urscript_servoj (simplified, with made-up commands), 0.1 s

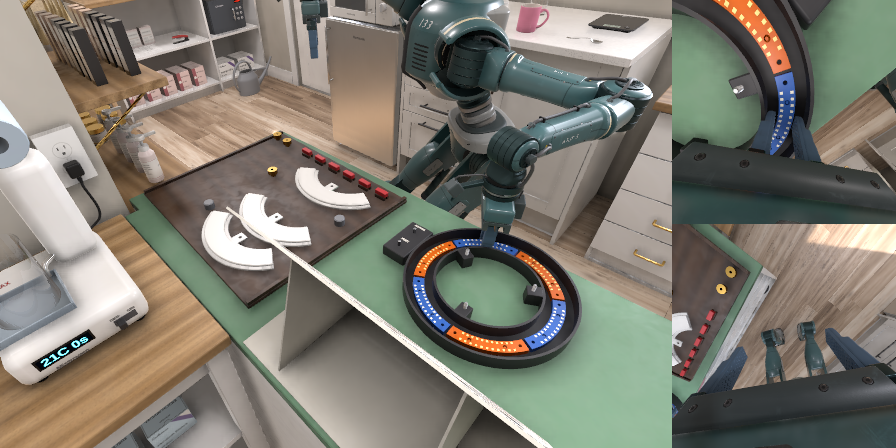R joints 119 18 -92 90 -62 97 -107, 416 -28 233, 0 0 -100, 0 -100 0, 110. L joints 96 141 -95 115 85 -91 -43, 88 587 19, 0 0 -100, -31 -95 0, 25. Torso joints 303. Base. Camera 380 1133 559, 1 -76 -65, -100 4 -5
right: servoj([2.0846, 0.3186, -1.6057, 1.5715, -1.0808, 1.6931, -1.8660])
right: rq_move(0)
left: servoj([1.6823, 2.4562, -1.6534, 2.0131, 1.4881, -1.5921, -0.7566])
left: rq_move(198)
set_torso([0.303])
set_base([0.000, 0.000, 0.0000])

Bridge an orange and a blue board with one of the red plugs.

left: servoj([1.6750, 2.4554, -1.6291, 2.0152, 1.5014, -1.6075, -0.7552])
left: rq_move(175)
